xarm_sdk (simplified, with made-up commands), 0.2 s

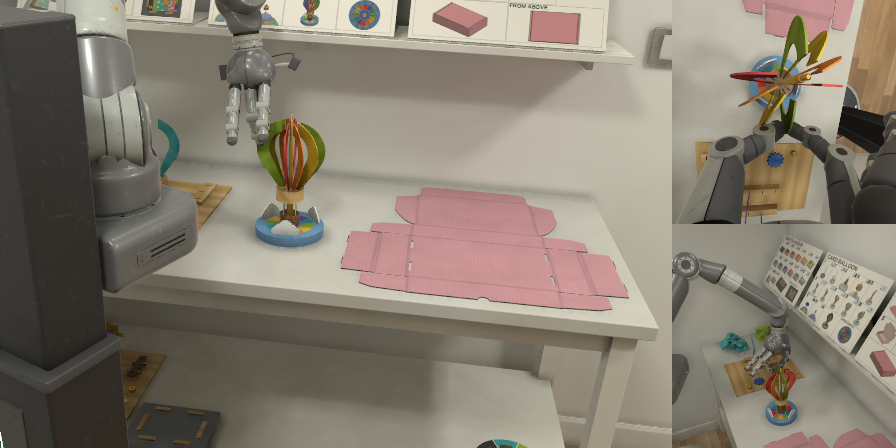R 565 94 217, -6 -22 -97, -90 -41 15, 0, tips 0 -10 174, 30 124 156, 0 13 177, -30 126 156. Base. Camera -609 -752 666, 80 45 -41, 51 -86 5
arm.set_servo_cartesian([564.6, 94.5, 217.1, 171.2, -10.0, -63.6])
arm.set_gripper_position(1)
arm.move_thumb(0.0, -10.1, 173.8)
arm.move_index(30.3, 124.5, 156.4)
arm.move_middle(0.0, 13.4, 176.5)
arm.move_ring(-30.3, 125.9, 155.8)
base.move(0.0, 0.0, 0.0)

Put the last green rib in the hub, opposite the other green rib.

arm.set_servo_cartesian([557.3, 110.9, 225.0, 171.2, -10.0, -63.1])
arm.set_gripper_position(0)
arm.move_thumb(0.0, -9.0, 173.7)
arm.move_index(30.3, 124.2, 156.6)
arm.move_middle(0.0, 12.2, 176.2)
arm.move_ring(-30.3, 125.7, 156.0)
base.move(-0.1, 0.0, 0.0)
